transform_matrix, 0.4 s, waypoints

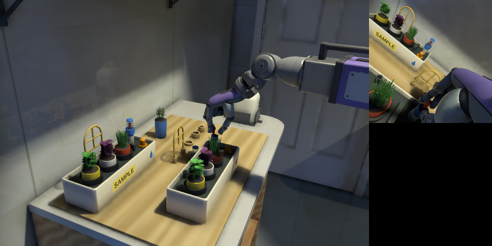R 688 76 136, 2 5 -100, 96 29 3, 12, tips 15 35 122, 24 63 123, 6 60 122, -8 28 67, -17 30 59. Camera 230 766 519, 59 -70 -41, -75 -66 3
matrix: -0.289 0.957 0.021 0.688 0.957 0.288 0.046 0.076 0.038 0.034 -0.999 0.136; gripper: 0.012; thumb: 0.015 0.035 0.122; index: 0.024 0.063 0.123; middle: 0.006 0.060 0.122; ring: -0.008 0.028 0.067; little: -0.017 0.030 0.059

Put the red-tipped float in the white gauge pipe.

matrix: -0.288 0.957 0.014 0.731 0.957 0.288 0.035 0.088 0.030 0.023 -0.999 0.166; gripper: 0.022; thumb: 0.015 0.031 0.122; index: 0.024 0.067 0.123; middle: 0.006 0.066 0.122; ring: -0.008 0.030 0.075; little: -0.017 0.031 0.068
